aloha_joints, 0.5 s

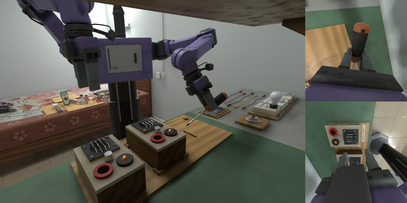R joints 137 21 38 79 -13 -91 118, 570 -179 1096, 0 0 -100, -86 -51 0, 54. L joints 106 40 66 100 -77 -104 -1, 575 245 966, 32 41 -85, 95 -14 28, 29. Torso joints 760. Camera 1036 -143 1184, -90 30 -32, 32 95 -4
[1.846, 0.695, 1.150, 1.740, -1.345, -1.817, -0.010, 0.31, 2.389, 0.364, 0.668, 1.375, -0.226, -1.591, 2.051, 0.57, 0.760]

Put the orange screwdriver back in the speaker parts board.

[1.665, 0.782, 1.194, 1.542, -1.239, -1.560, -0.125, 0.20, 2.389, 0.364, 0.668, 1.375, -0.227, -1.590, 2.051, 0.57, 0.760]
